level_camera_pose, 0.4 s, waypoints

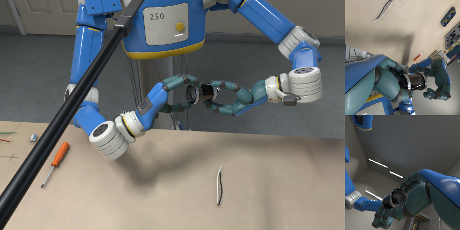R 41 475 555, 89 22 40, 22 -98 5, 59, tips 15 10 125, 21 84 126, 4 83 125. L 95 489 575, -94 -30 16, 30 -95 -4, 38, tips 15 -19 124, 21 -71 125, 4 -73 125. Base. Camera 742, 0 70 71, 100 0 0
R510619389589522540522402505059t500500500i500500500m500500500 L524622394406470516530405496038t500500500i500500500m500500500 B500500500

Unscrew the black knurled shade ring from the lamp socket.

R510619389589522540545448428059 L524622394401494514511408537023t503471492i499517495m501512497
